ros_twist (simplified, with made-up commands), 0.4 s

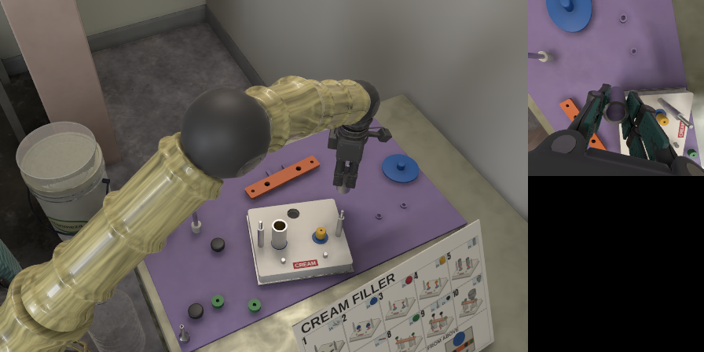R 811 -422 131, 1 0 -100, -91 -42 -1, 29. Base. Camera 27 -761 1132, 51 38 -77, 59 -81 0

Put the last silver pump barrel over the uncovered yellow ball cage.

twist: {linear: {x: -0.184, y: -0.029, z: 0.091}, angular: {x: 0.01, y: 0.01, z: 0.02}}
gripper: {position: 0.000}
cmd_vel: {linear: {x: 0.000, y: 0.000}, angular: {z: 0.000}}
